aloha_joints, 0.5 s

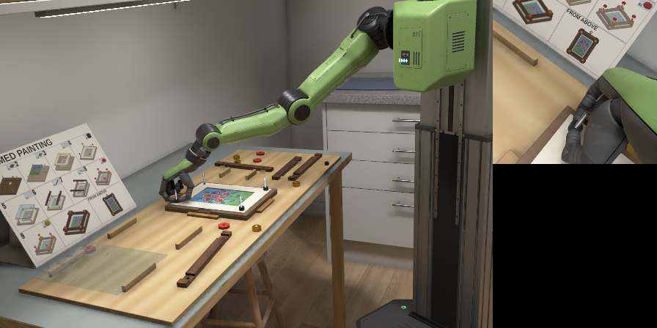R joints 44 20 40 -49 42, 690 -405 29, 14 14 -98, 68 -73 0, 4, tips 18 32 107, 19 58 109, 6 45 65, -10 42 57. Torso joints 737. Base. Camera 1443 1051 648, -55 -78 -30, -80 59 -7
[0.761, 0.345, 0.694, -0.856, 0.730, 0.04, 0.018, 0.032, 0.107, 0.019, 0.058, 0.109, 0.006, 0.045, 0.065, -0.010, 0.042, 0.057, 0.737, 0.000, 0.000, 0.000]

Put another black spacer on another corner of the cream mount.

[0.759, 0.346, 0.697, -0.857, 0.731, 0.08, 0.018, 0.029, 0.108, 0.018, 0.061, 0.109, 0.007, 0.045, 0.065, -0.010, 0.043, 0.057, 0.737, 0.000, 0.000, 0.000]
